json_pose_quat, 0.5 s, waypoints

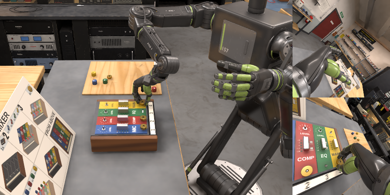R 449 -134 91, 1 1 -100, 31 -95 0, 18, tips 13 28 124, 24 61 125, 6 62 125, -10 43 55, -22 42 51. L 469 256 419, 63 -77 9, -76 -64 -13, 96, tips 15 12 123, 21 -106 124, 4 -106 125, -13 -107 122, -28 -104 102. Base. Camera 1007 710 782, -47 -69 -55, -83 56 2
{"right": {"position": [0.449, -0.134, 0.091], "rotation": [0.002, -0.987, -0.159, -0.004], "gripper": 0.018, "thumb": [0.013, 0.028, 0.124], "index": [0.024, 0.061, 0.125], "middle": [0.006, 0.062, 0.125], "ring": [-0.010, 0.043, 0.055], "little": [-0.022, 0.042, 0.051]}, "left": {"position": [0.469, 0.256, 0.419], "rotation": [0.272, 0.588, -0.328, 0.687], "gripper": 0.096, "thumb": [0.015, 0.012, 0.123], "index": [0.021, -0.106, 0.124], "middle": [0.004, -0.106, 0.125], "ring": [-0.013, -0.107, 0.122], "little": [-0.028, -0.104, 0.102]}, "base": [0.000, 0.000, 0.000]}

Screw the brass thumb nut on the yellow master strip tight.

{"right": {"position": [0.448, -0.133, 0.090], "rotation": [0.001, -0.921, -0.389, 0.000], "gripper": 0.034, "thumb": [0.015, 0.022, 0.124], "index": [0.024, 0.071, 0.125], "middle": [0.006, 0.072, 0.125], "ring": [-0.010, 0.041, 0.063], "little": [-0.021, 0.039, 0.057]}, "left": {"rotation": [0.272, 0.588, -0.329, 0.688]}}
